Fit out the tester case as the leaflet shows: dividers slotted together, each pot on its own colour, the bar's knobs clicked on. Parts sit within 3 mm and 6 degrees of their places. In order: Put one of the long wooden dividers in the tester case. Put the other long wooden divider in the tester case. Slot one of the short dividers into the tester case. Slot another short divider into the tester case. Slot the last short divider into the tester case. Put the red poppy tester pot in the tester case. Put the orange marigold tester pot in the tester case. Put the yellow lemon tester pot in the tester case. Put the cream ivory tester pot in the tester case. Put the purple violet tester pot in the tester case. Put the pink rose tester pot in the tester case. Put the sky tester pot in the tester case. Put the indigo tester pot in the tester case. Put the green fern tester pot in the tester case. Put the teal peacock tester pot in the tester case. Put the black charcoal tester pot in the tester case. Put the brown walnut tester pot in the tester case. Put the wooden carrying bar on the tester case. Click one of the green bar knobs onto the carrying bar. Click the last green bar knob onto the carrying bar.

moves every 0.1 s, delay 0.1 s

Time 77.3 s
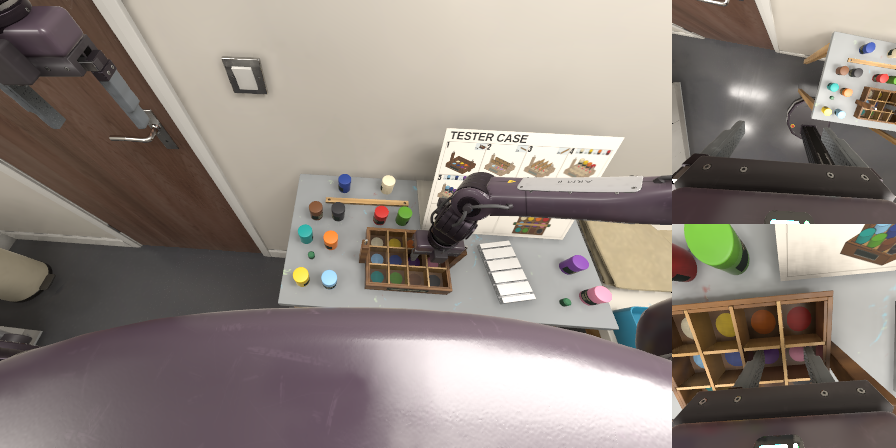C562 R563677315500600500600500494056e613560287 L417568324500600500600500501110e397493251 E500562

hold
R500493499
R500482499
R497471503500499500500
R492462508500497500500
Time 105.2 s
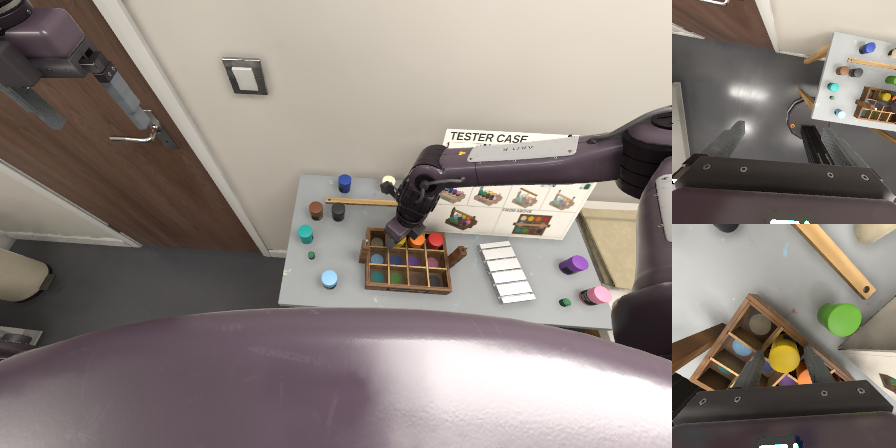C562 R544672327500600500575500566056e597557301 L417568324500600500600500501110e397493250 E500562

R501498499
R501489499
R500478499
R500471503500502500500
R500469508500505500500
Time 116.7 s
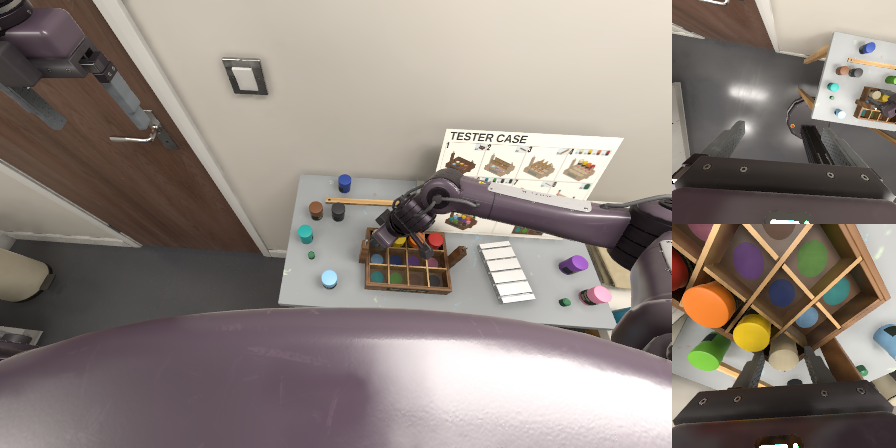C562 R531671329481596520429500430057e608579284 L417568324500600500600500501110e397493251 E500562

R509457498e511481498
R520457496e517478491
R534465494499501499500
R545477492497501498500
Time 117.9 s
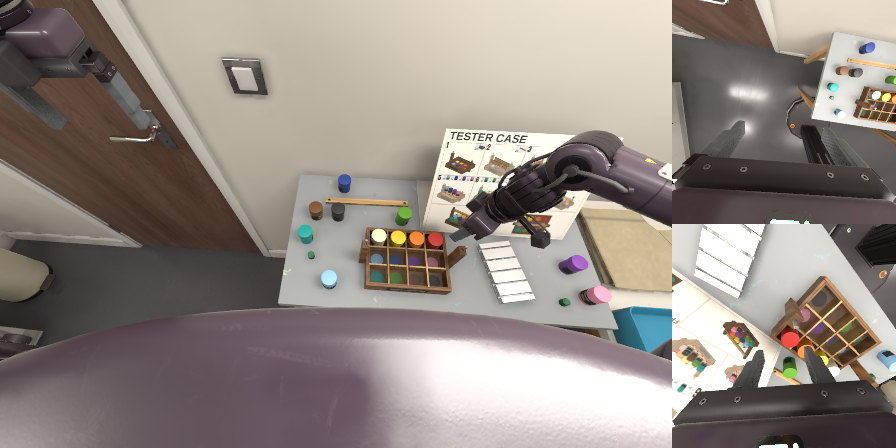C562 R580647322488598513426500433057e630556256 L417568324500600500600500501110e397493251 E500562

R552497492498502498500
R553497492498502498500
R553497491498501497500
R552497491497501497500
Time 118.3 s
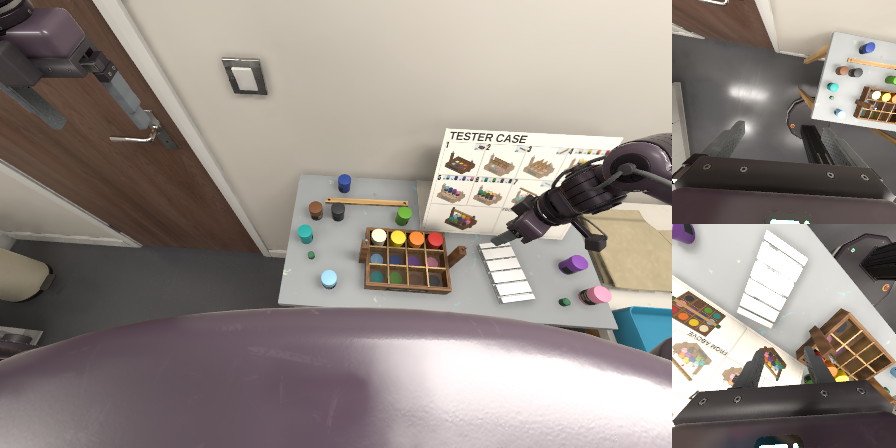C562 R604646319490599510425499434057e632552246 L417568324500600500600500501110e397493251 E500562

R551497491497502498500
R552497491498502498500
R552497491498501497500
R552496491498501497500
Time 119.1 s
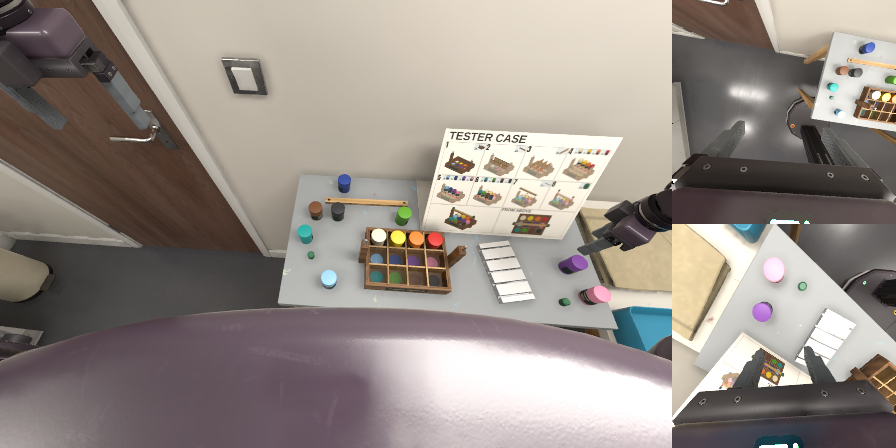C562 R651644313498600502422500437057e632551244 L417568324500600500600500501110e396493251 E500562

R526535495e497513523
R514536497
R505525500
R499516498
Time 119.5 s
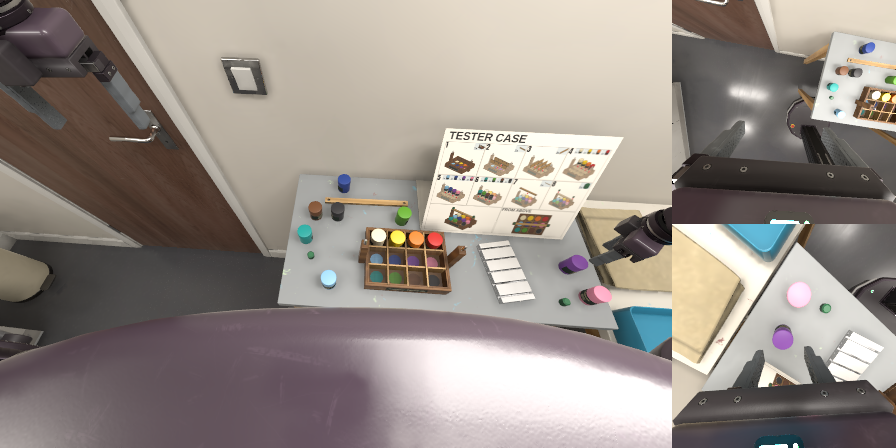C562 R665657311499600501421499438057e630556253 L417568324500600500600500501110e396493251 E500562

R498507499500500499500
R499502498
hold
hold
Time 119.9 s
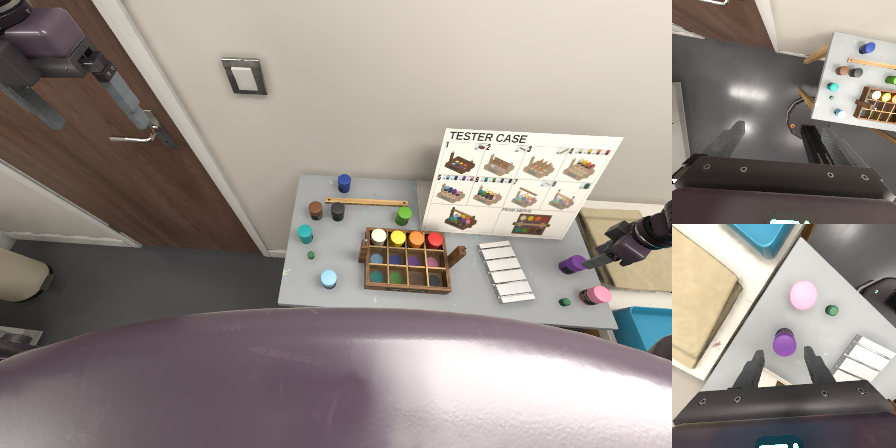C562 R665662311499600500421500438057e630558254 L417568324500600500600500501110e396493251 E500562

hold
hold
hold
R497498499
hold
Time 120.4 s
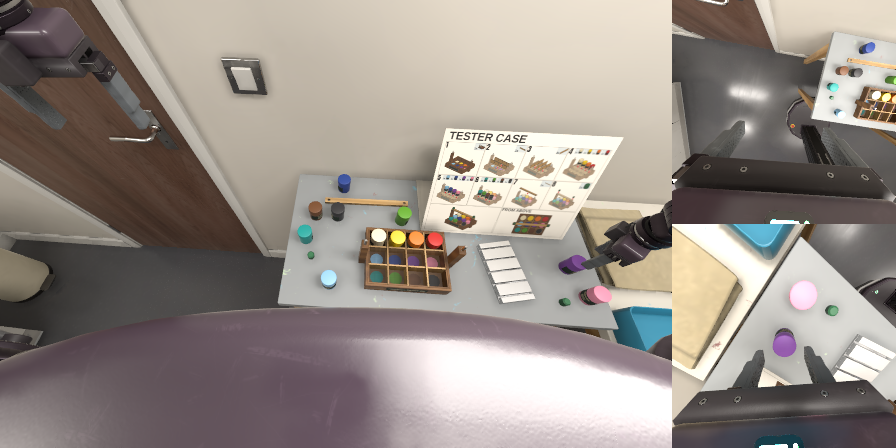C562 R665662311500600500421500438057e630558254 L417568324500600500600500501110e396493251 E500562

hold
hold
R499506500
R498515501
R498520500
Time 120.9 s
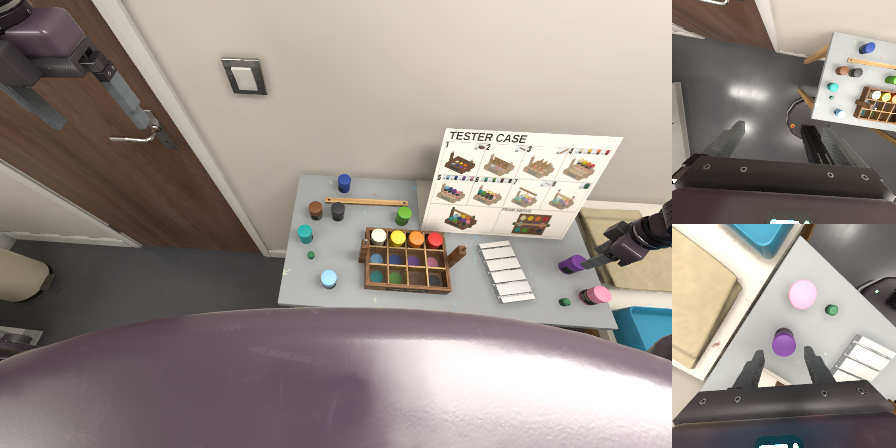C562 R665663311499600500421500438057e630558255 L417568324500600500600500501110e396493251 E500562

R499520499
R499517500500500499500
R499512499
R499506498
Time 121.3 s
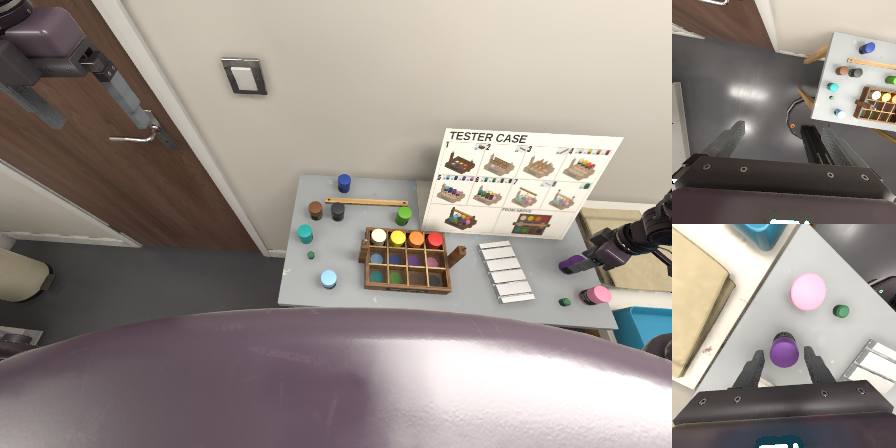C562 R664672311500600500421500438057e628563259 L417568324500600500600500501110e396493251 E500562

hold
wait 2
R499498499500500500460
R499498499500500500460
R498499499500500500460
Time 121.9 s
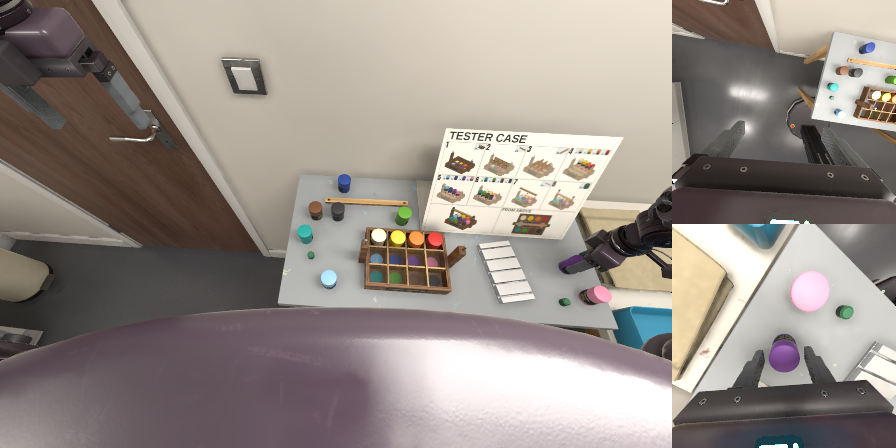C562 R665674311500600500421500438057e627564260 L417568324500600500600500501110e396493251 E500562

hold
hold
R499499499500500500460
R499499499500500500490
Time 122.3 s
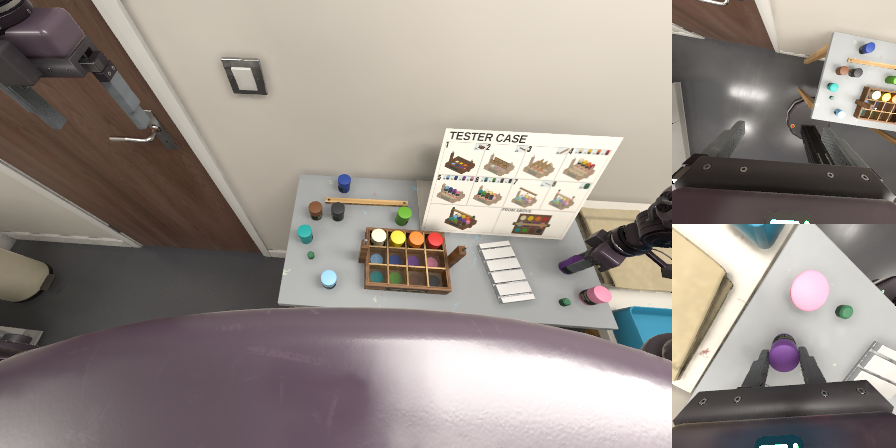C562 R664674311500600500421500438041e627564260 L417568324500600500600500501110e396493251 E500562

R499499499500500500490
R499493499500500500490
R498482499
R491472502
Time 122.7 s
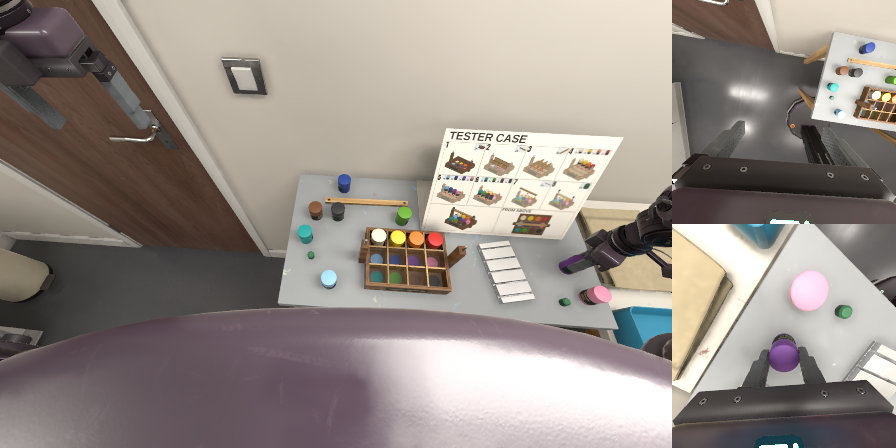C562 R664673311500600500421500438040e627563259 L417568324500600500600500501110e396493251 E500562

R478466505
R465471509
R456482513
R452490515500499500500
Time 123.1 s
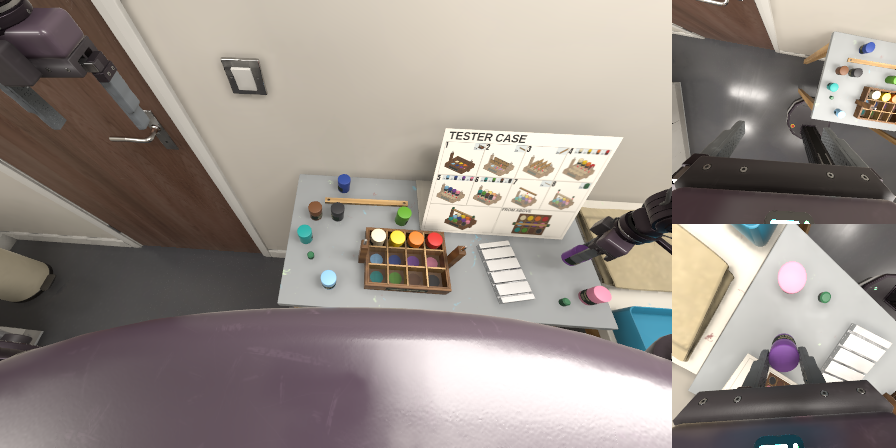C562 R655661314500600500421500438040e630557253 L417568324500600500600500501110e396493251 E500562

R451493516
R451493516
R451492516500499501500
R450492515e496502516
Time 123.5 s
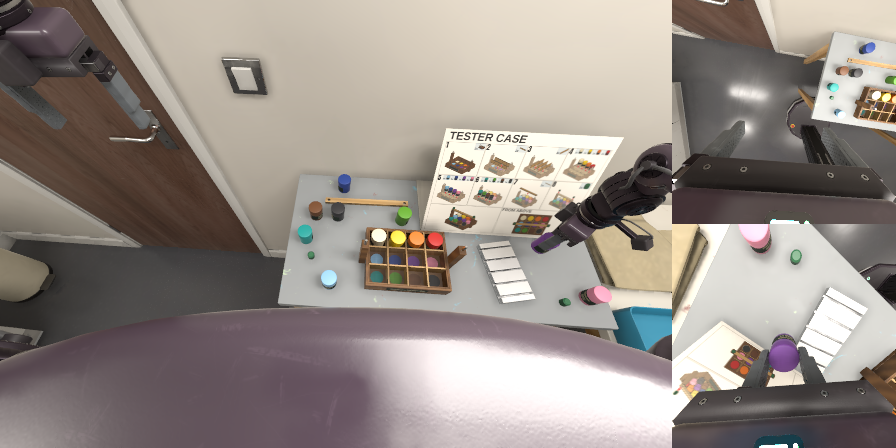C562 R634657321500600500422500438040e630557254 L417568324500600500600500501110e397493251 E500562

R450492514500499500500
R451492515
R451493515500499500500
R450493512
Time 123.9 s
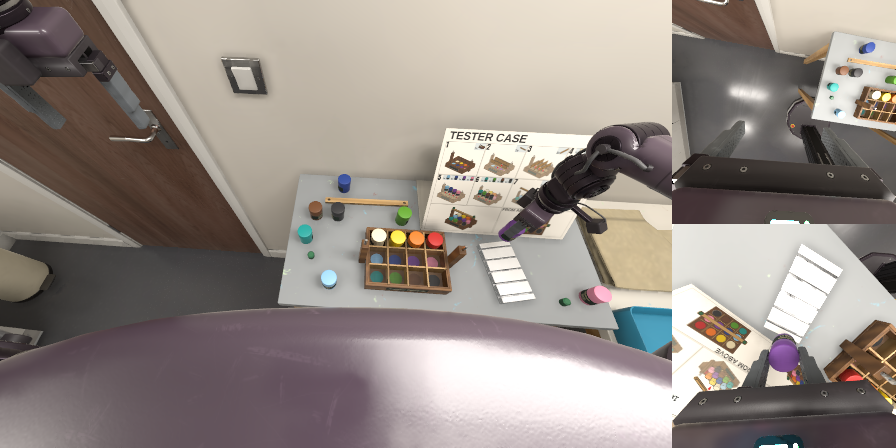C562 R613654328500600500423500437040e628558261 L417568324500600500600500501110e397493251 E500562

R449492507
R449492500500499500500
R449492492
R451492486500499501500e492497516
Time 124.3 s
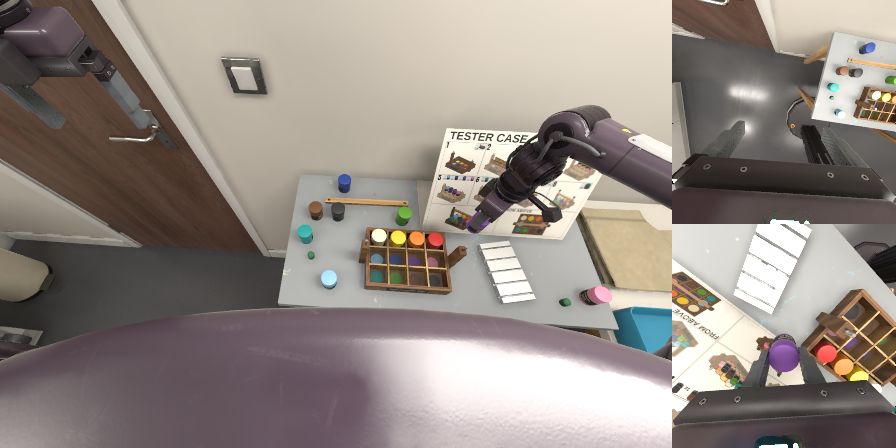C562 R590651331500600500423500436040e624561269 L417568324500600500600500501110e397493250 E500562

R453493479e493490516
R455493475500499500500e492486518
R456494473e491487519
R461503475e487491521
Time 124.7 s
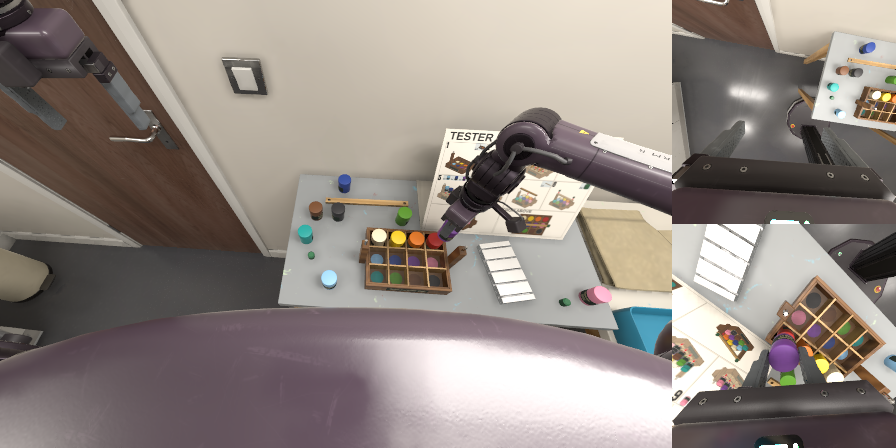C562 R569648323500600500424500435040e621558276 L417568324500600500600500501110e397493251 E500562

R470520479499499501500e486502519
R481526487
R493522494
R500514498
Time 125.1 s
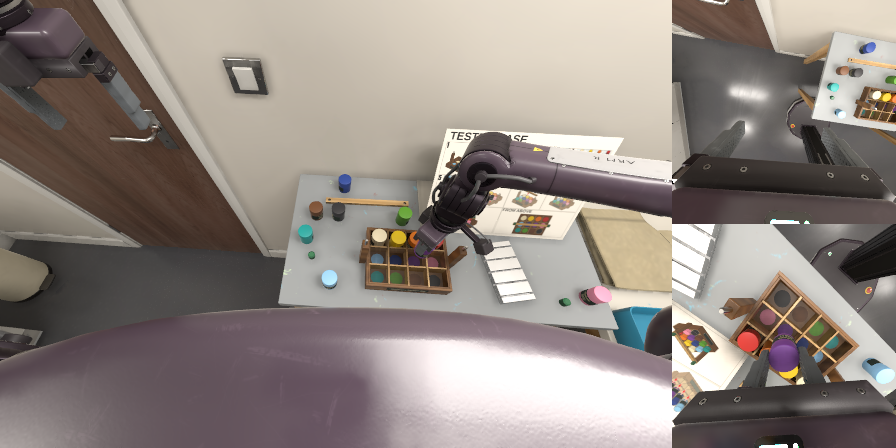C562 R556655315500600500425500434040e617558283 L417568324500600500600500501110e397493251 E500562

R501507499
R501502499
hold
hold
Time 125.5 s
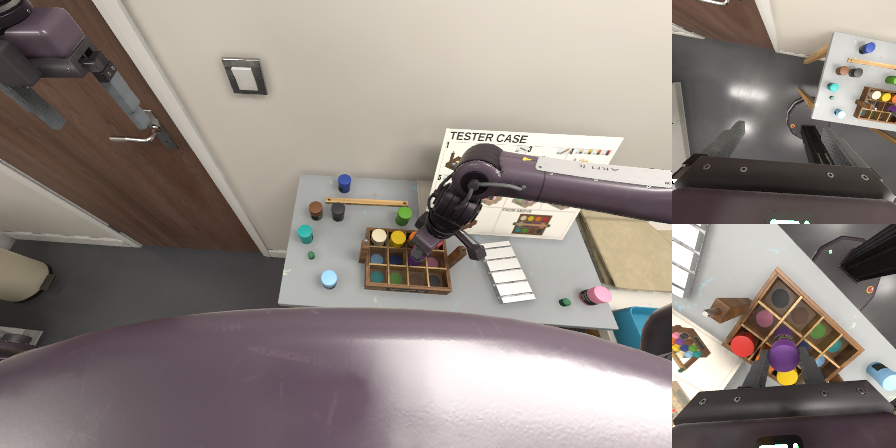C562 R556659314499600500425499434040e616560283 L417568324500600500600500501110e397493251 E500562

hold
hold
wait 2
R501500499
hold
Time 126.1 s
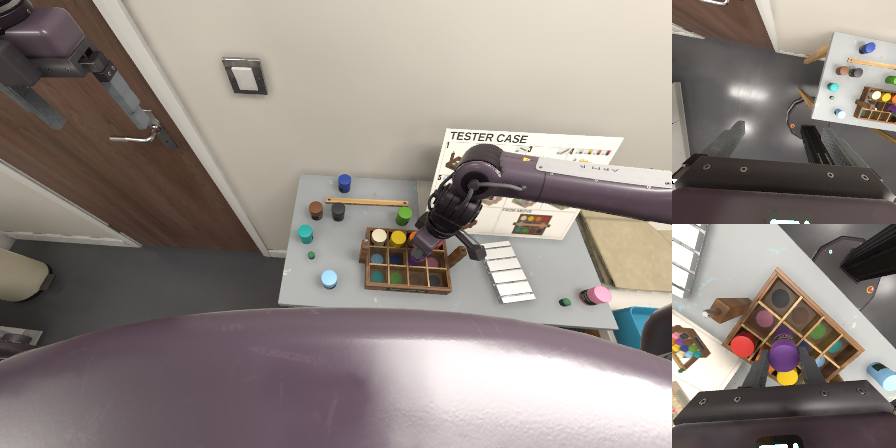C562 R556659314499600500425499434040e616560283 L417568324500600500600500501110e397493251 E500562

hold
hold
R500508498501500499500
R500518497
R500522498
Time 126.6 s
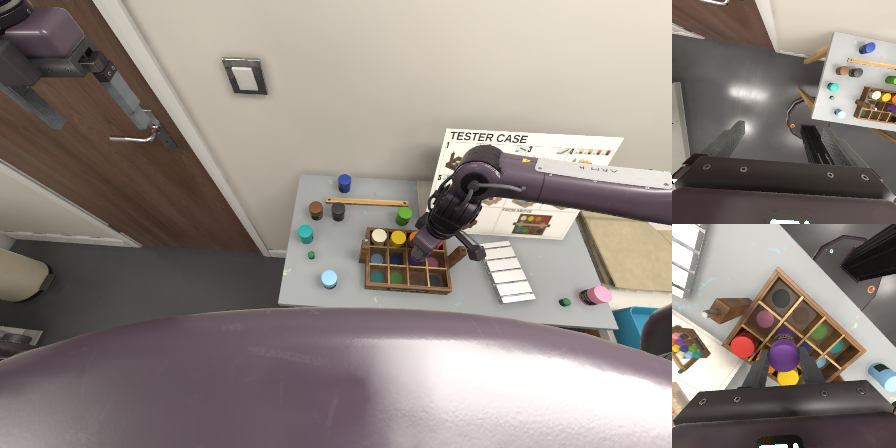C562 R556661314500600500425500434040e616561284 L417568324500600500600500501110e397493251 E500562

R500522499
R500518499
R501512499
R500505499
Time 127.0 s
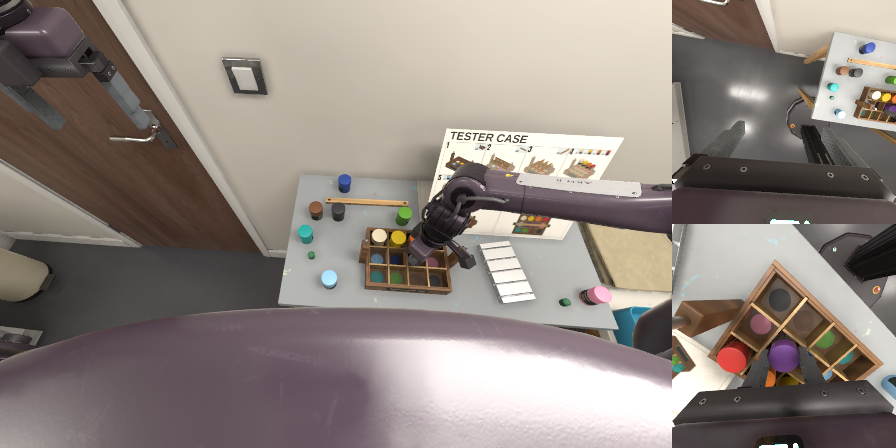C562 R556671314501600500425500434040e614565285 L417568324500600500600500501110e397493250 E500562

hold
hold
hold
R500499499
hold
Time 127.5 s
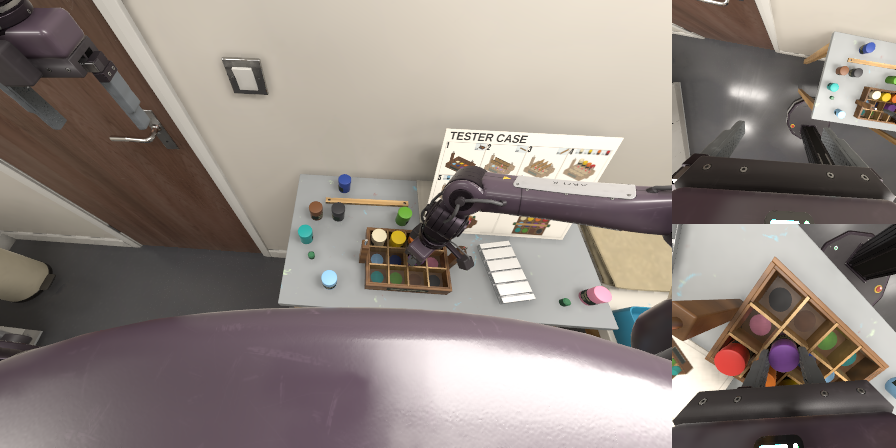C562 R556672314500600500425501434040e614566285 L417568324500600500600500501110e397493251 E500562

hold
hold
R500500499500500500516
hold
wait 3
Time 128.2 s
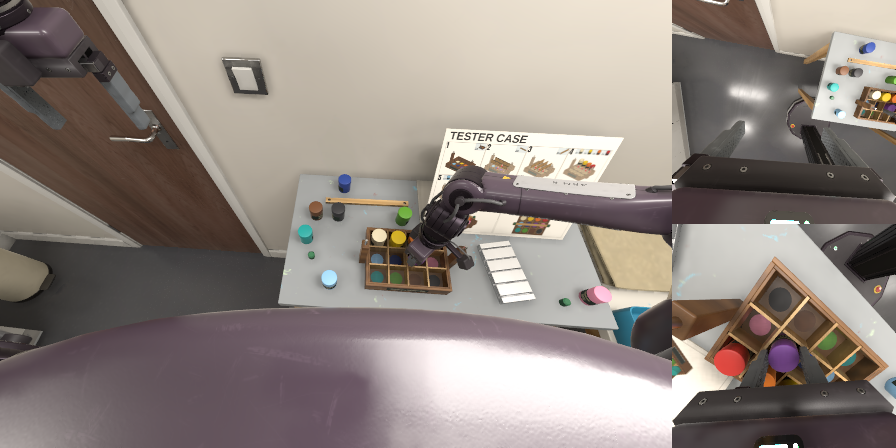C562 R556672314500600500425500434051e613566285 L417568324500600500600500501110e397493251 E500562

hold
R500498499
R500490499
R501479498
R503467498
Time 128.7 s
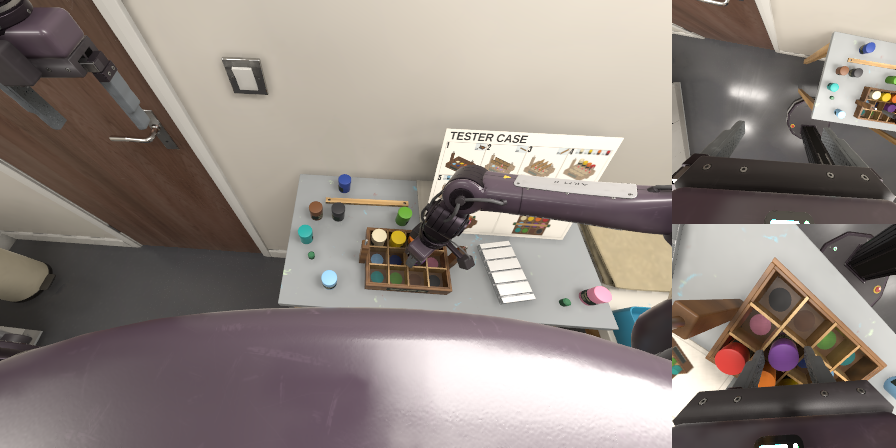C562 R556670314500600500425500434056e614565284 L417568324500600500600500501110e397493251 E500562

R506457498
R514454496
R524457493
R535467491
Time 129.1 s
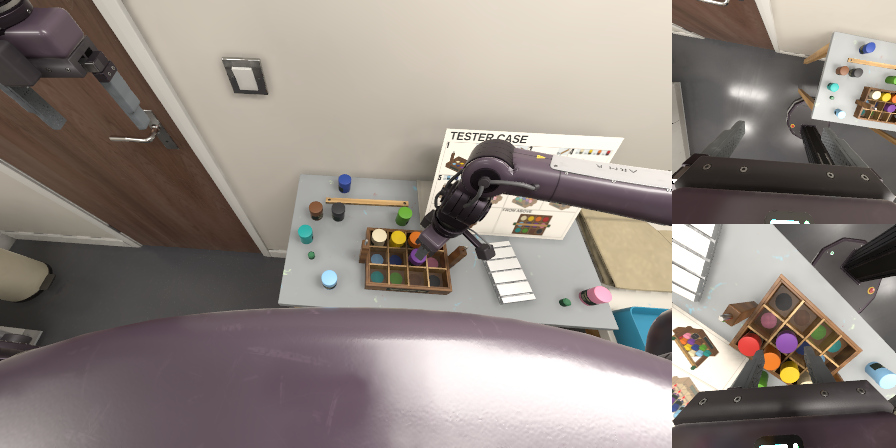C562 R559653313500600501425501434056e619558279 L417568324500600500600500501110e397493250 E500562

R544478489500501500500
R548489488
R550498488499501500500
R550502488
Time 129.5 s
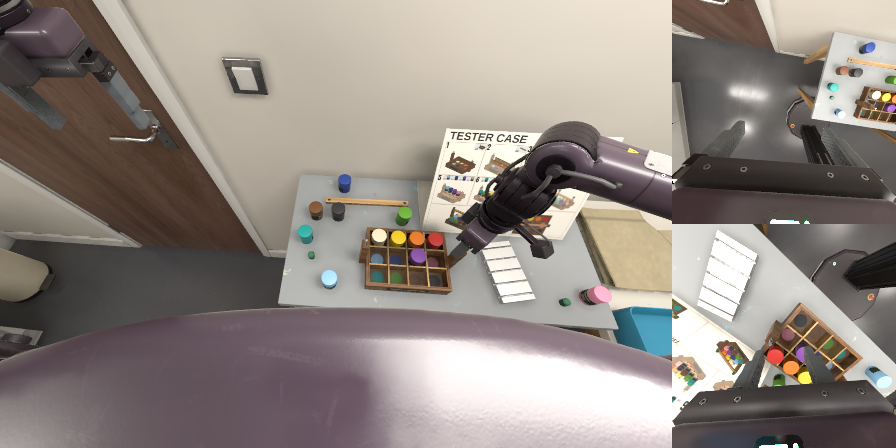C562 R577642310500600501424501434056e629553261 L417568324500600500600500501110e397493251 E500562

R549503488
R549503488500501499500
R549503488
R550503488500501500500
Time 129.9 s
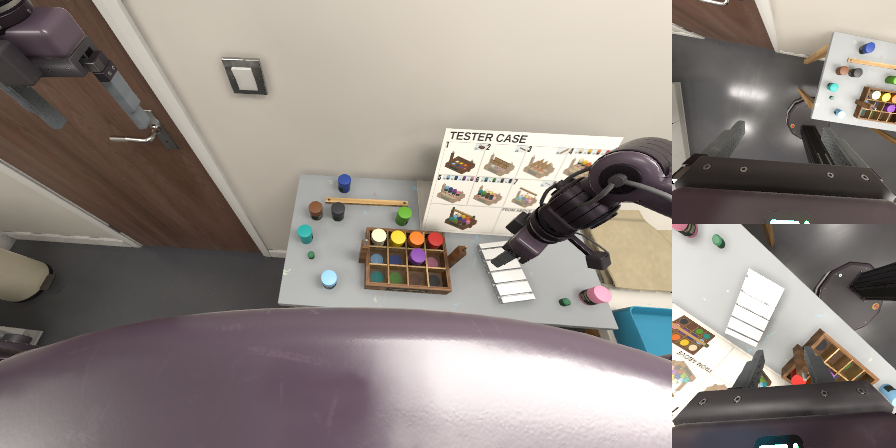C562 R599644305500600500424500435056e632550244 L417568324500600500600500501110e397493251 E500562

R550503488
R549504488e499500481 Le501500503
R548504489500501500500
R549503489
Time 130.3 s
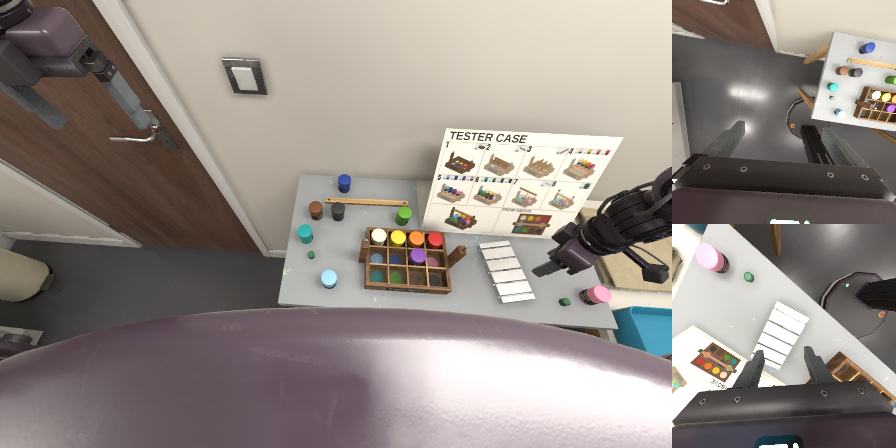C562 R622646300500600500423499436056e632549233 L417568324500600500600500501110e397493251 E500562

R549503487500501499500
R549502487
R548502488
R548503488500501500500
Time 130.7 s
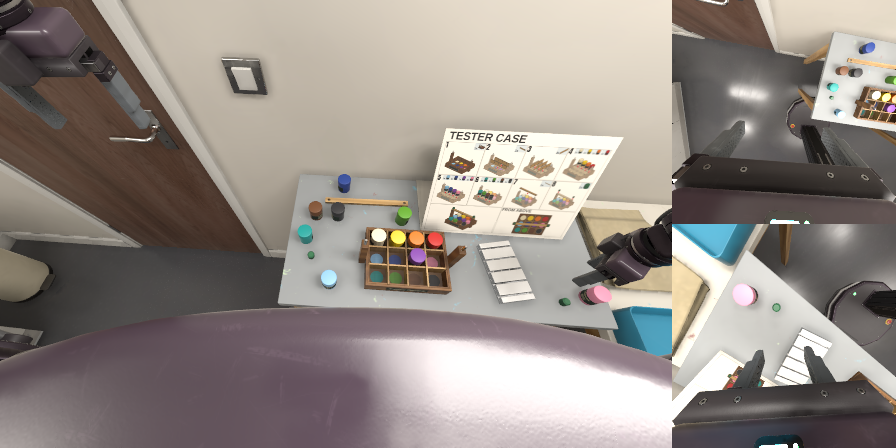C562 R645647295500600500422500437056e632548229 L417568324500600500600500501110e396493251 E500562

R548505489
R541514490500501499500
R530525492
R517526495
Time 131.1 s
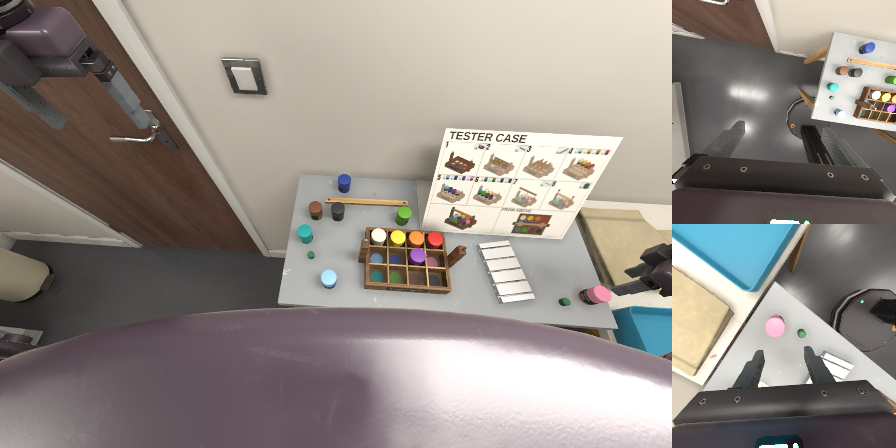C562 R665651291499600499422499438056e632549234 L417568325500600500600500501110e396493251 E500562

R505520498
R499511499
R498504499
hold
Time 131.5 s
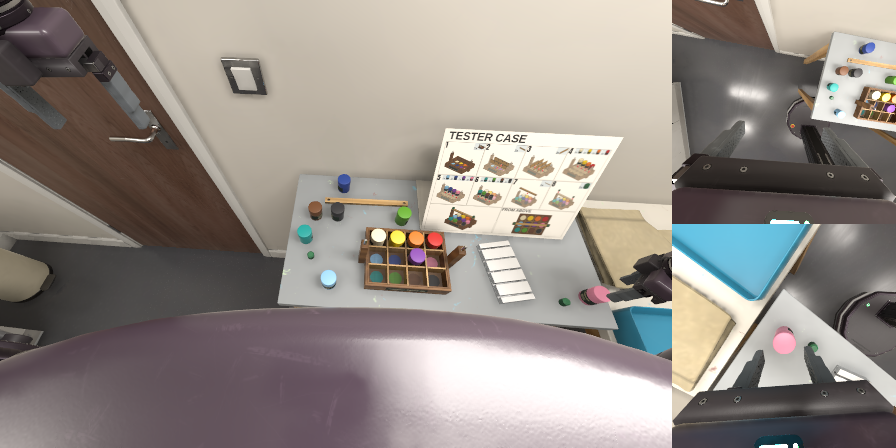C562 R670661290500600499421499438056e632551239 L417568324500600500600500501110e396493251 E500562

hold
hold
hold
R499499499
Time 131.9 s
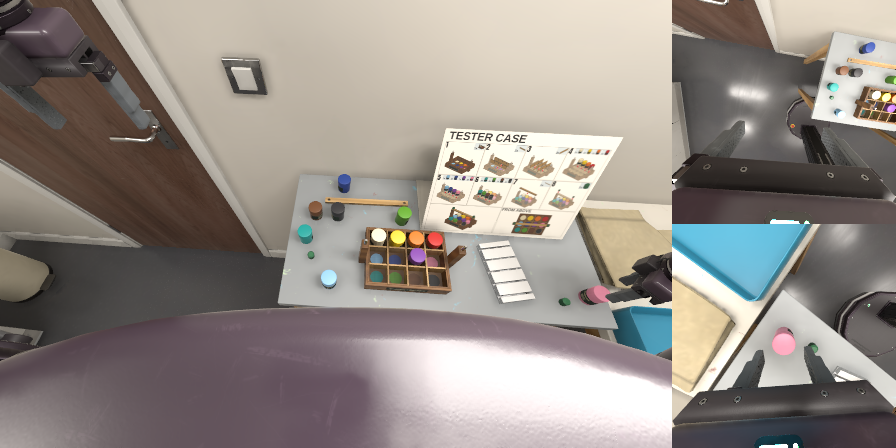C562 R670661290500600499421500438056e632551240 L417568324500600500600500501110e396493251 E500562

hold
R498499499
hold
hold
R499507499
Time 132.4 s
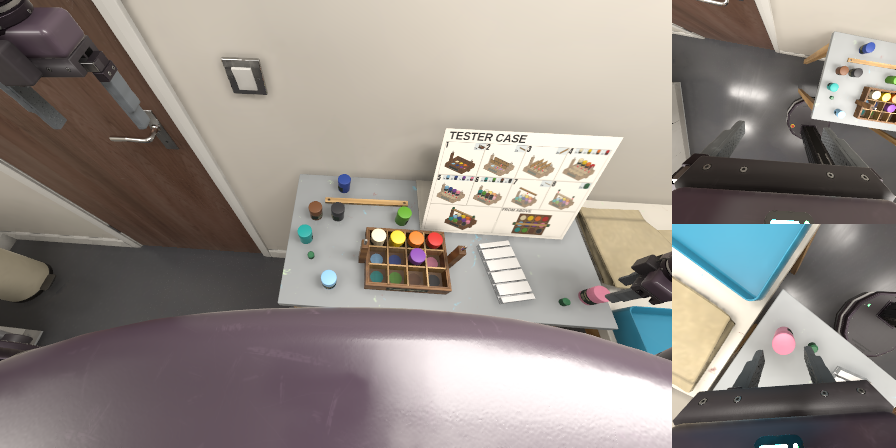C562 R670661290500600499421500438056e632551240 L417568324500600500600500501110e396493251 E500562

R499515499501500500500
R499520499
R499521499
R499518500
